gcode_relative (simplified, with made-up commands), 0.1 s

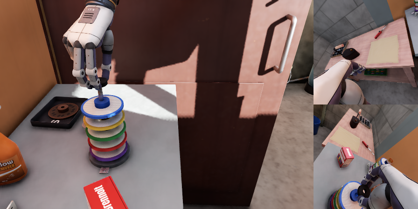R 531 -377 205, 2 2 -100, 80 60 3, 26, tips 16 28 124, 23 68 125, 6 70 125, -10 43 56, -22 42 51. L 466 208 216, 0 0 -100, -100 0 0, 96, tips 15 12 123, 21 -106 124, 4 -106 125, -13 -107 122, -28 -104 102. Base. Camera 663 61 410, -45 -73 -52, -85 53 -1

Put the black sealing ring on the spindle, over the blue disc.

T1 G91 G1 X0.0 Y0.1 Z-1.2 A0.0 B0.0 C0.0 S10.6
T1 M100 (middle) 0.3 0.9 0.0
